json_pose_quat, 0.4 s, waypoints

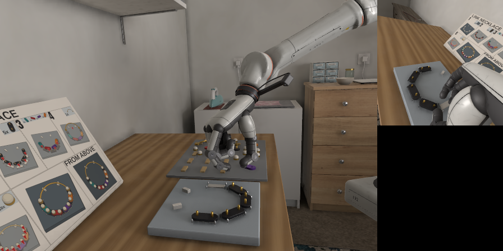R 594 6 70, -3 23 -97, 97 24 3, 14, tips 25 42 155, 24 91 157, 9 62 101, -14 58 88, -30 56 79. Base. Camera 812 626 334, -17 -96 -22, -98 18 -6
{"arm": {"position": [0.594, 0.006, 0.070], "rotation": [0.081, -0.610, -0.784, -0.083], "gripper": 0.014, "thumb": [0.025, 0.042, 0.155], "index": [0.024, 0.091, 0.157], "middle": [0.009, 0.062, 0.101], "ring": [-0.014, 0.058, 0.088], "little": [-0.030, 0.056, 0.079]}, "base": [0.000, 0.000, 0.000]}

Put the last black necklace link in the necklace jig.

{"arm": {"position": [0.571, -0.074, 0.074], "rotation": [0.058, -0.786, -0.608, -0.098], "gripper": 0.013, "middle": [0.009, 0.062, 0.105], "ring": [-0.014, 0.057, 0.092], "little": [-0.030, 0.056, 0.081]}}
